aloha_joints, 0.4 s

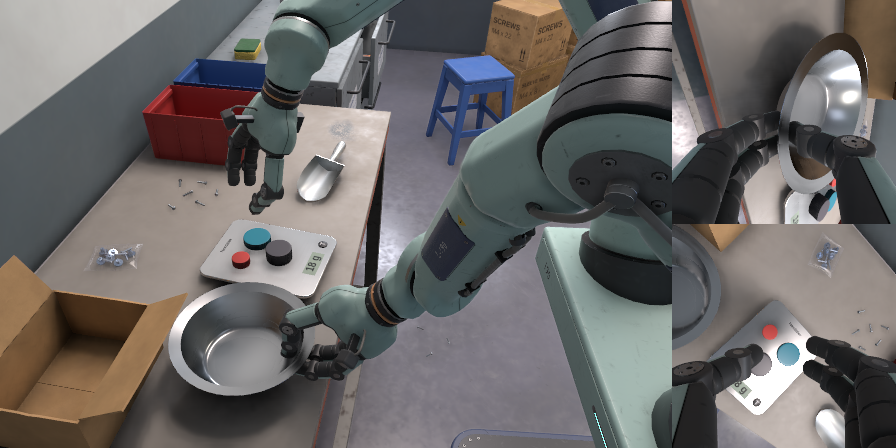R joints -26 33 -28 96 -21 41 56, 698 -221 172, 34 0 -94, 49 -85 18, 47, tips 0 -35 177, 15 34 178, -15 34 179. L joints -16 42 9 130 58 -46 148, 591 20 50, 65 -13 -75, 74 -12 66, 0, tips 0 12 176, 15 -8 177, -15 -8 178. Torso joints 464. Camera 503 532 707, 5 -78 -62, -100 -7 0
[-0.282, 0.733, 0.156, 2.276, 1.010, -0.799, 2.579, 0.00, 0.000, 0.012, 0.176, 0.015, -0.008, 0.177, -0.015, -0.008, 0.178, -0.456, 0.575, -0.489, 1.669, -0.359, 0.719, 0.979, 0.31, 0.000, -0.035, 0.177, 0.015, 0.034, 0.178, -0.015, 0.034, 0.179, 0.464]

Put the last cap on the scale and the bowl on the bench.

[-0.276, 0.748, 0.157, 2.274, 0.999, -0.813, 2.594, 0.00, 0.000, -0.012, 0.163, 0.015, 0.015, 0.165, -0.015, 0.008, 0.171, -0.467, 0.560, -0.498, 1.692, -0.361, 0.690, 0.997, 0.31, 0.000, -0.035, 0.177, 0.015, 0.034, 0.178, -0.015, 0.034, 0.178, 0.464]
